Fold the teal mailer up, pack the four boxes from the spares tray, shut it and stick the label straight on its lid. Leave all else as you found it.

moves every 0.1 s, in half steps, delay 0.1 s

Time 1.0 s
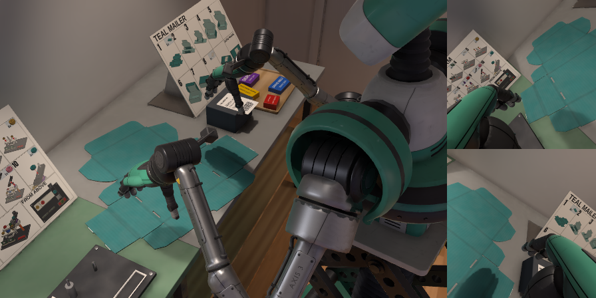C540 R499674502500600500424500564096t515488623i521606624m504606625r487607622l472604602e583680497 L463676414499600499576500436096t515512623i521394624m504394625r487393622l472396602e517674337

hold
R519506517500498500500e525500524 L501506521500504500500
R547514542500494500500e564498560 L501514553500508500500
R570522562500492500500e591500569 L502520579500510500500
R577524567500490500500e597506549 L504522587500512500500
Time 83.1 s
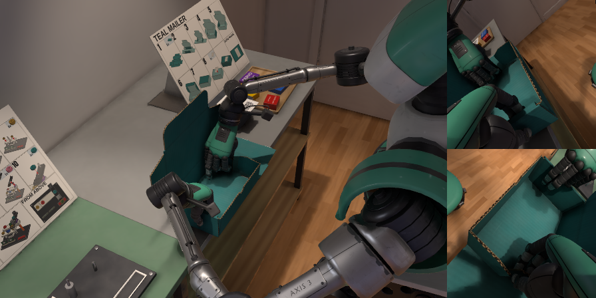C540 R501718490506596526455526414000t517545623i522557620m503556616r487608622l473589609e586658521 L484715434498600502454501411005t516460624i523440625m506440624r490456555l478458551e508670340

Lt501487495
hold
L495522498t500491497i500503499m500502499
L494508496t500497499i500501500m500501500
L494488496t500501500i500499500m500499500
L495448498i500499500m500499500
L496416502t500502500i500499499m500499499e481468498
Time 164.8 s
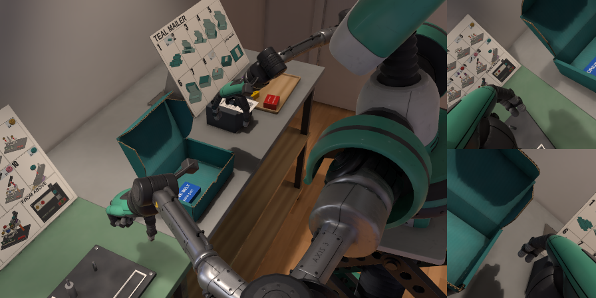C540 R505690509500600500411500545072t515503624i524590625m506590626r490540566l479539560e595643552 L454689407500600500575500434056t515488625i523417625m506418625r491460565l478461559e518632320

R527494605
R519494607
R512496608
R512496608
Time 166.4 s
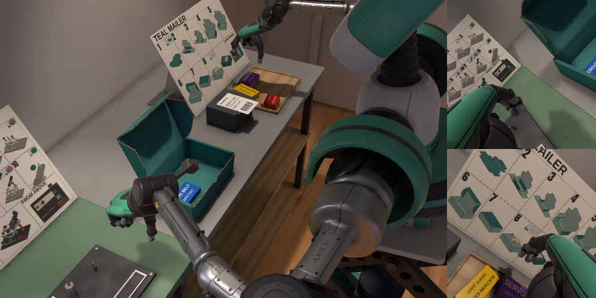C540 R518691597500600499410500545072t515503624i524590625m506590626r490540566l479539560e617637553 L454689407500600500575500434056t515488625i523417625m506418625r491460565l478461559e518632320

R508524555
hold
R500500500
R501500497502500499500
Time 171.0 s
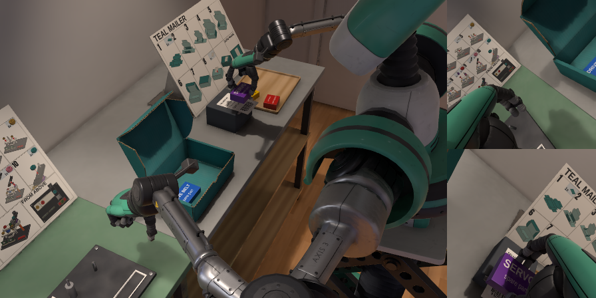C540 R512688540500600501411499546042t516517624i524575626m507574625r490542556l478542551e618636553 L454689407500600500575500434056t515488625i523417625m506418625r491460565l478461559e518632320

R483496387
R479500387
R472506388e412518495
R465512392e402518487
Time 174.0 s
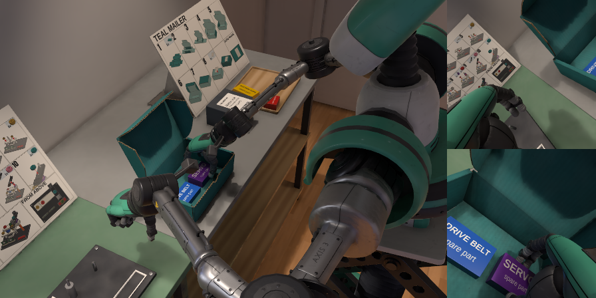C540 R483718483500600500411500545042t516517624i524575626m507574625r490542556l478542551e564658533 L454689407500600500575500434056t515488625i523417625m506418625r491460565l478461559e518632320

Rt502520496i499489498m499490497r500501500
Rt501509499i500495499m499495499
Rt500499500i500501500m501500500r500499500
Rt500499500m500501500r500499500
Rt500499500i500502500m500502500
Rt500499500i500502500m500502500
Rt500497500i500504500m500504500
Rt500491500i500509500m500510500r500500503l500498504
Rt499490500i500512500m500512500r500499503l500499503
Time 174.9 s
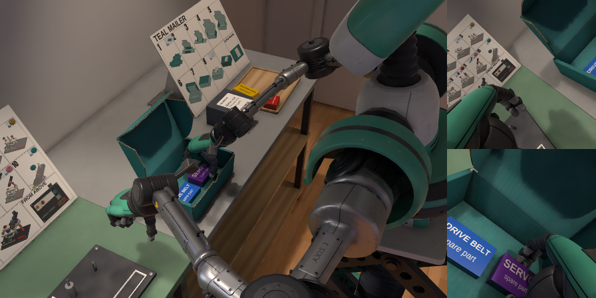C540 R483718483500600500411500545049t516514624i524578626m507577626r490542556l478542551e564658533 L454689407500600500575500434056t515488625i523417625m506418625r491460565l478461559e518632320

Rr500499507l501498506
Rl501500503
Rt500499500i500501500l500500503
R500498500r500499503l500500502
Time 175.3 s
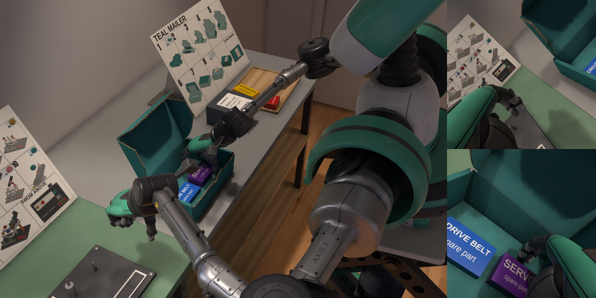C540 R483718483500600500411500545070t515504624i524589626m507589626r490541562l478540556e564658533 L454689407500600500575500434056t515488625i523417625m506418625r491460565l478461559e518632320

R500480500r500500502
R501454502r500500502
R504424500l501500501
R512406496r500500501e498462514
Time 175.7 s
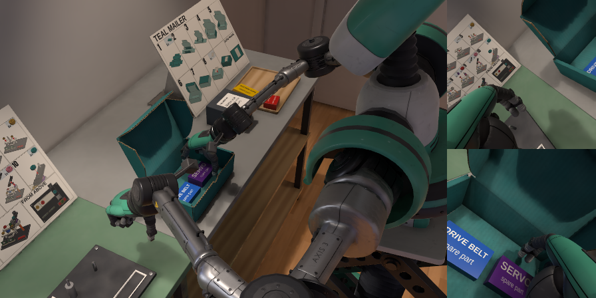C540 R483714483500600500411500545070t515504624i524589626m507589626r490540565l478540558e564657534 L454689407500600500575500434056t515488625i523417625m506418625r491460565l478461559e518632320

R538412499e512462523
R568432506l500499501e533470535
R580454529499504498500
R570466554499512498500
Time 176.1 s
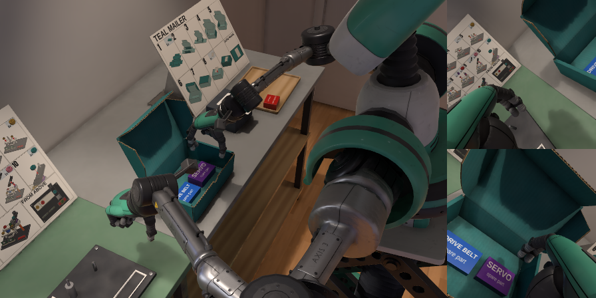C540 R490697483499600501411499545070t515504624i524589626m507589626r490540566l479540559e567650539 L454689407500600500575500434056t515488625i523417625m506418625r491460565l478461559e518632320

R556478579499518498500
R545484594499524498500
R540486601499526498500e577478533
R538486602502526499500e575474529
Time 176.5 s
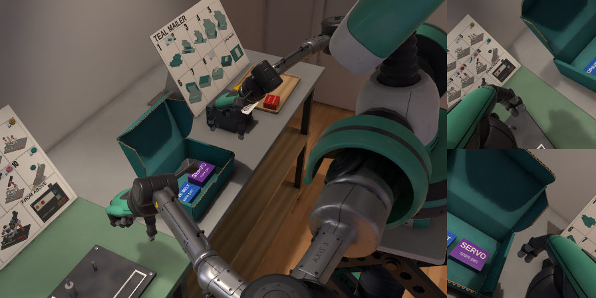C540 R502692498500600500416500555070t515504624i524589626m507589626r490540566l478539560e582647547 L454689407500600500575500434056t515488625i523417625m506418625r491460565l478461559e518632320

R535486595502526499500e566478520
R527490585502530499500e548486511
R517492572500534500500
R510498564500536500500
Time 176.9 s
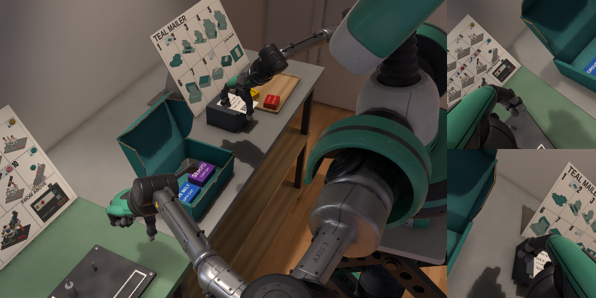C540 R509689517500600500429500570070t515504624i524589626m507589626r490540566l478539560e596643552 L454689407500600500575500434056t515488625i523417625m506418625r491460565l478461559e518632320

R506500560500538500500
R506498560502538499500
R508496559502538499500
R508496559502538499500
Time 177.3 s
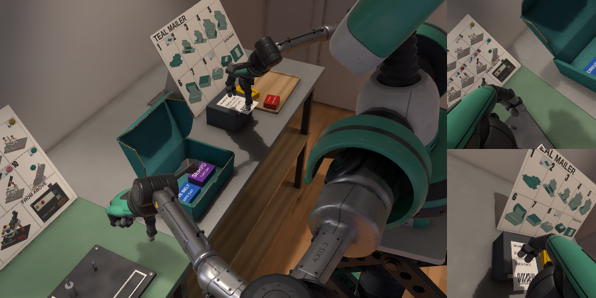C540 R510688530500600500450500586070t515504624i524589626m507589626r490540566l478539560e598642552 L454689407500600500575500434056t515488625i523417625m506418625r491460565l478461559e518632320

R508498559500538500500
R508498559500538500500
R508498559500538500500
R508498559502538499500e491494500
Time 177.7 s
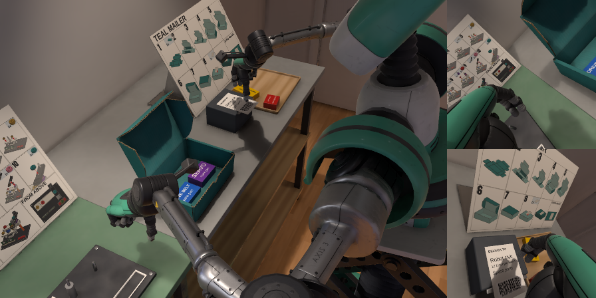C540 R512688542500600500475500597070t515504624i524589626m507589626r490540566l478539560e598642552 L454689407500600500575500434056t515488625i523417625m506418625r491460565l478461559e518632320

R508498559502538499500
R505496558502538499500
R505496558500538500500
R508496559500538500500
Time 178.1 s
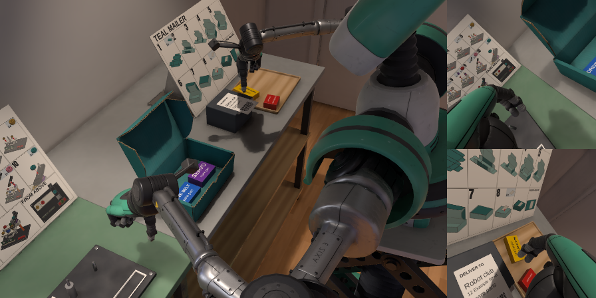C540 R513688555500600500502500600070t515504624i524589626m507589626r490540566l478539560e596642552 L454689407500600500575500434056t515488625i523417625m506418625r491460565l478461559e518632320

R508498559501538502500
R508498559503538501500
R508506559502538499500
R508514559502538499500
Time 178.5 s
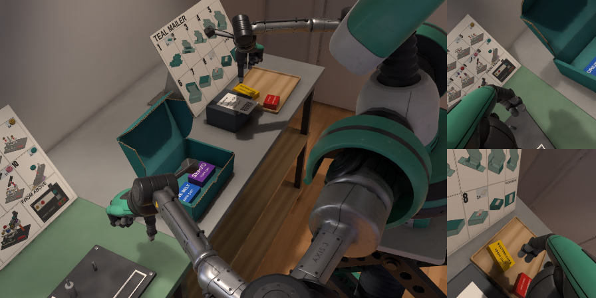C540 R515687567500600500529500596070t515504624i524589626m507589626r490540566l478539560e593642551 L454689407500600500575500434056t515488625i523417625m506418625r491460565l478461559e518632320

R508524559500536500500
R508530559500536500500e474502493
R508532559500538500500
R505530558503538501500
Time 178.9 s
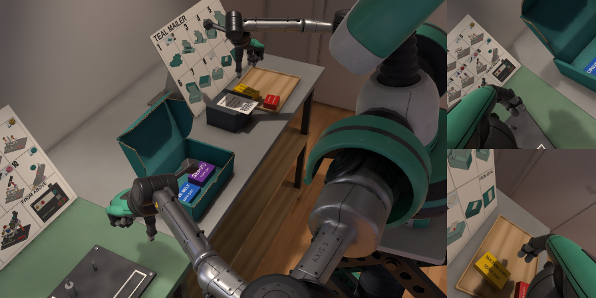C540 R516692579500600499553500585070t515504624i524589626m507589626r490540566l478539560e588644550 L454689407500600500575500434056t515488625i523417625m506418625r491460565l478461559e518632320

R506522542503526501500
R503510519503512501500
hold
hold
